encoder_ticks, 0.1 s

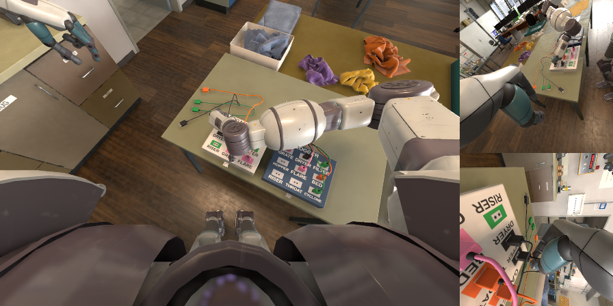R joints 70 34 -107 129 -9 -80 32, 503 8 100, 68 -35 -64, 46 89 0, 0, tips 22 44 154, 25 70 155, 8 54 93. L joints 47 74 -25 100 110 -85 -55, 555 462 353, 0 1 -100, -26 96 1, 19, tips 21 -31 153, 22 -86 155, 9 -55 93. Torso joints 562. Base. Head 0 69. Camera 92 0 696, 36 0 -93, 0 -100 0
2845,2439,832,3516,1942,1133,2407,0,22,44,154,25,70,155,8,54,93,2582,2886,1762,3182,3296,1076,1426,19,21,-31,153,22,-86,155,9,-55,93,562,0,0,2048,2047,2829

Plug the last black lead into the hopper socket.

2842,2439,831,3514,1938,1134,2408,0,21,49,153,25,64,155,9,54,93,2582,2886,1762,3182,3296,1076,1426,20,21,-30,154,22,-86,155,9,-55,93,562,0,0,2048,2047,2829
